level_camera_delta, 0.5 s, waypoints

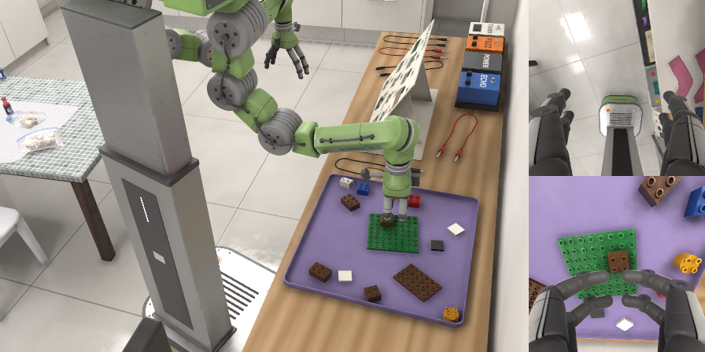R 256 1015 1038, 5 100 -1, 28 0 96, 15, tips 18 -17 130, 18 15 129, -18 14 129, -18 -14 129. L -5 961 1755, 0 100 0, 79 0 -61, 126, tips 18 74 147, 18 -74 147, -18 -74 147, -18 74 147. Base. Camera 1068, -6 64 77, 100 9 0

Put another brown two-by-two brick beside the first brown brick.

R504457449503581504525t500489501i500513501m500514501r500486501 L498500500500500500500 B500500500
